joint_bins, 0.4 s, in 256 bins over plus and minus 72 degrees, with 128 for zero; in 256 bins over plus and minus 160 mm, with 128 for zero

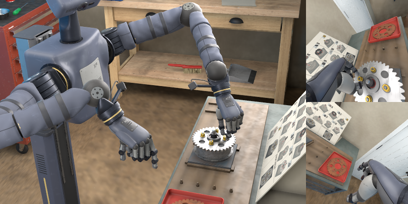R joints 119 81 -100 127 78 -77 48, 460 -323 1102, 0 0 -100, 100 0 0, 56, tips 15 -1 125, 15 95 126, 6 44 74, -10 40 65, -22 39 59. L joints 111 33 -123 96 93 -31 21, 587 82 973, 0 0 -100, -73 69 0, 9, tips 15 -30 125, 16 -65 126, 6 -43 74, -10 -40 66, -21 -39 59. Torso joints 694. Base. Camera 939 -1208 1826, -38 79 -48, 91 42 -4

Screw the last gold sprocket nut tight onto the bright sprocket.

128 128 128 128 128 128 128 149 128 128 128 128 128 128 128 128 128 128 128 128 128 128 128 126 128 129 127 130 128 124 0 128 125 128 128 134 128 128 128 128 128 128 128 128 128 128 128 128 128 128
